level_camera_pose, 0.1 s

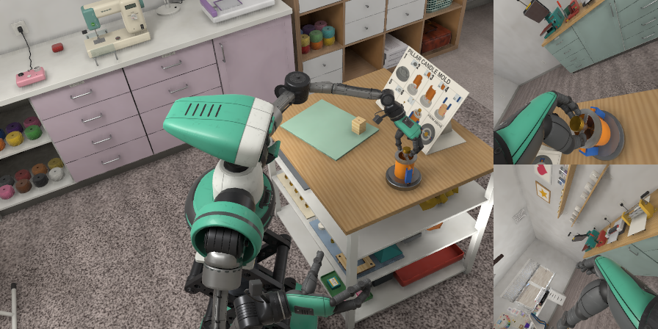R 89 856 573, 67 -9 74, 74 4 -67, 96, tips 15 -12 123, 21 106 124, 4 106 125, -13 107 122, -28 104 102. L 443 1212 1318, -1 100 2, -76 -2 65, 35, tips 14 -21 125, 24 -71 125, 6 -71 125, -10 -42 59, -22 -40 53. Base. Camera 1369, -9 67 74, 99 14 0
R522714393567491574574504433096t500500500i500500500m500500500r500500500l500500500 L611803579499600502424498565035t500500500i500500500m500500500r500500500l500500500 B500500500

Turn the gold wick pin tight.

L611803579500600501406500535035i500499500m501500500r500501506l500501505
